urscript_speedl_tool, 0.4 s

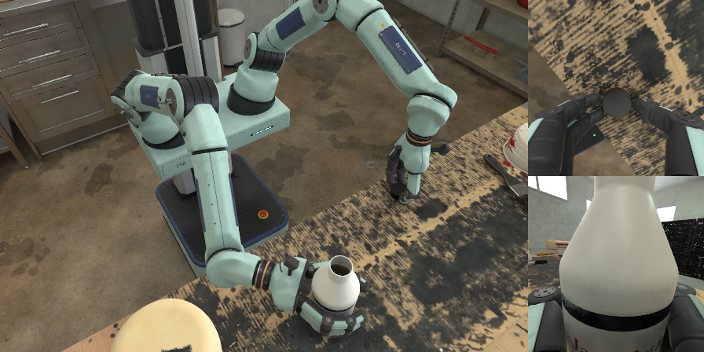R 173 732 316, 95 2 -31, -31 0 -95, 45, tips 0 -38 174, 15 29 176, -15 29 175. L 357 803 673, 0 100 0, 5 0 -100, 50, tips 0 39 176, 15 -35 178, -15 -31 178. Camera 835, -1 75 67, 100 2 0

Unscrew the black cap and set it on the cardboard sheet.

speedl(in_tool([0.000, 0.000, 0.000, 0.00, 0.00, 0.00]), a=5) # right
rq_move(105) # right
set_thumb([0.000, -0.041, 0.005]) # right
set_index([0.000, 0.046, 0.005]) # right
set_middle([0.000, 0.042, 0.005]) # right
speedl(in_tool([-0.013, -0.020, -0.090, 0.00, 0.00, 0.00]), a=5) # left
rq_move(130) # left
set_thumb([0.000, 0.014, 0.002]) # left
set_index([0.000, -0.015, 0.000]) # left
set_middle([0.000, -0.023, 0.000]) # left
